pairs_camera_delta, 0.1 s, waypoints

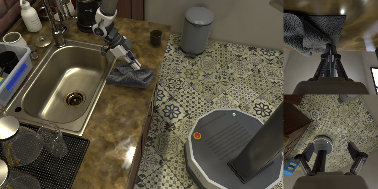R 431 -737 1202, 0 60 80, 86 -41 31, 96. L -23 -123 1022, 58 63 51, 32 -76 57, 3. Camera 1569, 1 -60 -80

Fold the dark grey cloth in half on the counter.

R: position x=-1 y=+0 z=+0 rotation rx=+0.0 ry=-0.1 rz=+0.0 | L: position x=-1 y=+0 z=+0 rotation rx=+0.1 ry=-0.4 rz=+0.5 grip=-3
